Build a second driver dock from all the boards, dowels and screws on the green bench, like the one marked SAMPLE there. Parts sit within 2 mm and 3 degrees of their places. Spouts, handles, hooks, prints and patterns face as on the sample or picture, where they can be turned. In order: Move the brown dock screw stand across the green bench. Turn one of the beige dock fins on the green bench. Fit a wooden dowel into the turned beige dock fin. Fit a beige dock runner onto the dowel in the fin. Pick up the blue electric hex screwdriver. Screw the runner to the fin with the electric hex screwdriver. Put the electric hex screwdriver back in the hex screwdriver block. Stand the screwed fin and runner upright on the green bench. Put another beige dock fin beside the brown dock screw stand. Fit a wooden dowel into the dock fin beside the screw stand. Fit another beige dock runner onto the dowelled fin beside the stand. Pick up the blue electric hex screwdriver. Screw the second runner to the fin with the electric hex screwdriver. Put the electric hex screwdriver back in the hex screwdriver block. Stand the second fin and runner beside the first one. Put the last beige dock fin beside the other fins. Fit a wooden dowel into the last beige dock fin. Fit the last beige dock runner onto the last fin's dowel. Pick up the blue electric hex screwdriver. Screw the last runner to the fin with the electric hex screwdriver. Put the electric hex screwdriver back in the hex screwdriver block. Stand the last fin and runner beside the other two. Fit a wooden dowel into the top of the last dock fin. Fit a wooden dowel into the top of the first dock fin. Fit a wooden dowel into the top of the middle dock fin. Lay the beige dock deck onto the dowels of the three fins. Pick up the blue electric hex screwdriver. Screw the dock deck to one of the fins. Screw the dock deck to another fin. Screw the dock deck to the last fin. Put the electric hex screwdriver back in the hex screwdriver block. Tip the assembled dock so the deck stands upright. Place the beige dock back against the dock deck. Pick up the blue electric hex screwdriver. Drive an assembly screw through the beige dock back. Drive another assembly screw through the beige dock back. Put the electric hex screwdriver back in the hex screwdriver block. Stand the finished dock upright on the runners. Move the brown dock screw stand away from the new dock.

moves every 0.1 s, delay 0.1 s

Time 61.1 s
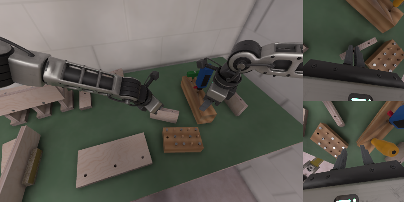C550 R549597328490599510554497584038e612526283 L508611339547580537561501421006e419535307 E500550

hold
L499518498
L499521498
L499524498
L499523499
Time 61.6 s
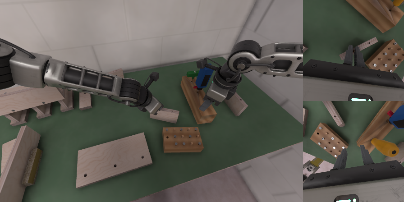C550 R549597328490599510554497584038e612526283 L508612339547580537561500421007e419537306 E500550

L499520498
hold
L499516498
L499511498
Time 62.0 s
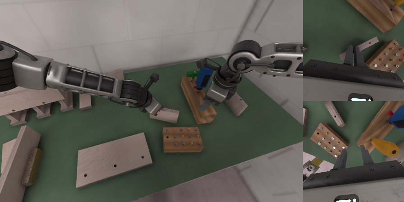C550 R549597328490599511554497584038e612526283 L508613340547580537561501421006e419537306 E500550

L499506498
L499502498
hold
L499501498
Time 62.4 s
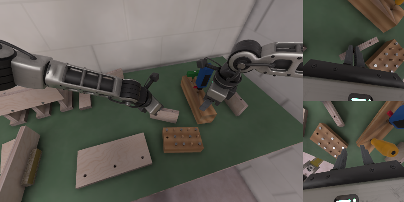C550 R548597328490599510554497584038e611526282 L508613339546581536561500421006e419536306 E500550

hold
hold
L500501500500500501516
hold
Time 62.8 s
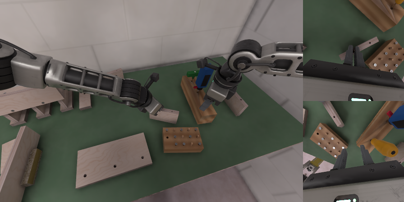C550 R548597328490599510554497584038e612526282 L508613338546582535561500421022e419536306 E500550

hold
hold
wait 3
L499498500
L499494500e501492501
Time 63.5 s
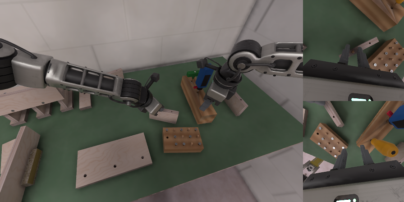C550 R548597328490599510554497584038e612526282 L507613338545582535561500421022e419536306 E500550

L500489500498500502500
L501487500496500505500
L500490501494500508500
L499494500492500512500
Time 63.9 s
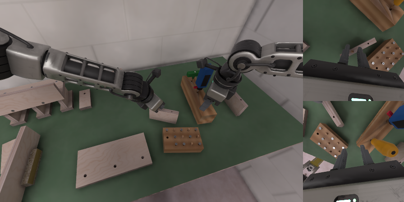C550 R548597328490599510554497584038e612526282 L507608338540586531562500421022e422528307 E500550

L499498499489500514500
L499500499488500515500
L499500499488500516500
L499499498488500516500
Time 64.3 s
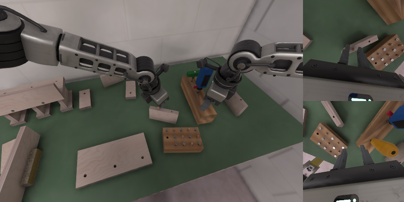C550 R548597328490599510554497584038e612526282 L507608338519597516561501421022e434524310 E500550

L499499498489500514500
L499500498490500512500
L499500499493500508500
L500500499496500505500
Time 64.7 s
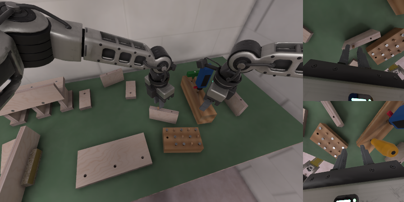C550 R548597328490599510554497584038e611526282 L506607337502600502561500421022e443525310 E500550

L500500499498500503500
hold
hold
L500500500500500499478
